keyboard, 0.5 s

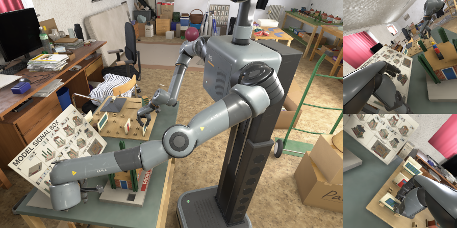R -157 752 980, 0 100 -1, -99 0 13, 7, tips 17 34 124, 24 56 124, 6 59 125, -13 40 66. L -332 674 492, -10 96 25, 34 27 -90, 96, tips 17 13 122, 29 -106 123, 6 -107 125, -18 -107 121. Base. Camera 829, 1 57 82, 100 -1 0

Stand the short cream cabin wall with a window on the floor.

R> x7 thumb 0 6 -2 index 0 -4 -1 middle 0 -3 -1 ring 0 0 -2
